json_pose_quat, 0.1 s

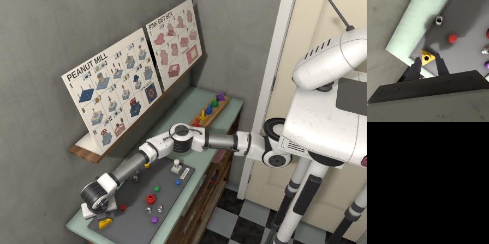R 757 423 71, 23 -21 -95, -66 -75 1, 35. Base. Camera 233 817 1015, 34 -69 -64, -90 -44 1
{"arm": {"position": [0.757, 0.423, 0.071], "rotation": [0.059, 0.924, -0.347, 0.147], "gripper": 0.035}, "base": [0.000, 0.000, 0.000]}

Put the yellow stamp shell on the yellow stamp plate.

{"arm": {"position": [0.759, 0.428, 0.070], "rotation": [0.056, 0.925, -0.345, 0.150]}}
